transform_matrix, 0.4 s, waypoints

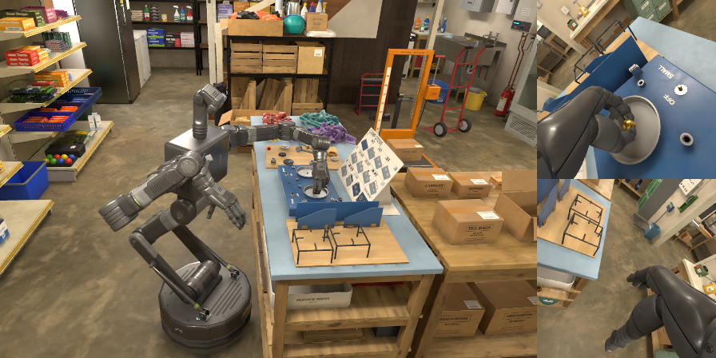R 392 -402 242, 0 0 -100, 99 17 0, 96, tips 15 -12 123, 21 106 124, 4 106 125, -13 107 122, -28 104 102. L 522 194 72, -1 0 -100, -42 91 0, 9, tips 16 -36 123, 23 -61 124, 5 -60 124, -10 -41 58, -22 -41 53. Base. Camera 919 -1264 962, -35 80 -49, 91 42 3
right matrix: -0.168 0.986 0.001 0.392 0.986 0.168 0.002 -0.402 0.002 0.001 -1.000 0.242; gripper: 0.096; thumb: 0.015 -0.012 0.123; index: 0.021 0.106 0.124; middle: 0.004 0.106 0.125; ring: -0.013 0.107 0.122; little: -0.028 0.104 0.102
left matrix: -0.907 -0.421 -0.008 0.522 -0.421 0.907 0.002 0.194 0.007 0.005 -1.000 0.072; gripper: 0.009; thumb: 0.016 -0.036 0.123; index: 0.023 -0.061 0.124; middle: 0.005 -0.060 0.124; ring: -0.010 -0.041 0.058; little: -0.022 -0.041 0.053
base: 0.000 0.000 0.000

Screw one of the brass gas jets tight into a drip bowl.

right matrix: -0.168 0.986 0.001 0.392 0.986 0.168 0.003 -0.402 0.003 0.001 -1.000 0.242
left matrix: -0.905 0.426 -0.002 0.524 0.426 0.905 0.003 0.194 0.003 0.001 -1.000 0.071; gripper: 0.000; thumb: 0.016 -0.045 0.120; index: 0.023 -0.055 0.122; middle: 0.005 -0.056 0.123; ring: -0.010 -0.042 0.057; little: -0.022 -0.042 0.051
